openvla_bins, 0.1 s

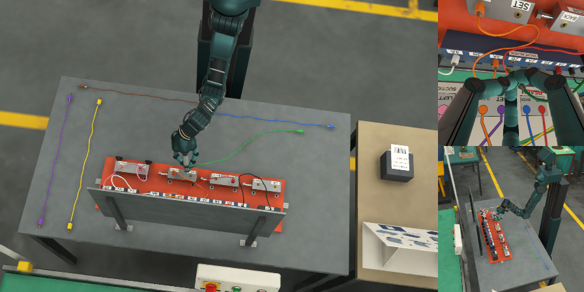R -125 79 1851, 4 80 59, 92 21 -34, 1, tips 0 1 147, 11 7 151, -11 6 151. Base. Camera 1927, 6 -38 -92

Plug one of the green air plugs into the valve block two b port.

130 138 124 124 142 124 32 128 128 128 128 128 128 128 128 128 128 128 128
